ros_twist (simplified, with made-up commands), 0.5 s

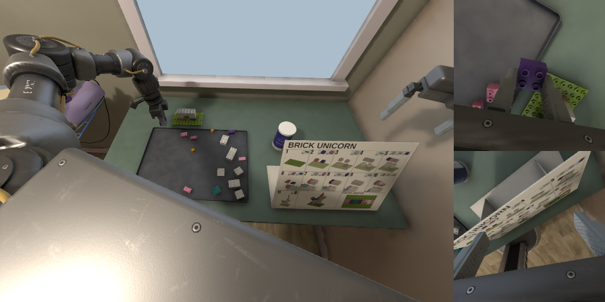R 542 -287 388, 0 0 -100, 0 -100 0, 110. L 500 525 84, 0 0 -100, 84 55 0, 30. Head 23 58. Camera 111 27 694, 48 20 -85, 39 -92 0

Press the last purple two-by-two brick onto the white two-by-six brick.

right_twist: {linear: {x: 0.000, y: 0.000, z: 0.000}, angular: {x: 0.00, y: 0.00, z: 0.00}}
right_gripper: {position: 0.110}
left_twist: {linear: {x: 0.164, y: -0.020, z: 0.021}, angular: {x: 0.01, y: 0.00, z: -0.35}}
left_gripper: {position: 0.025}
head: {pan: 0.00, tilt: 0.00}
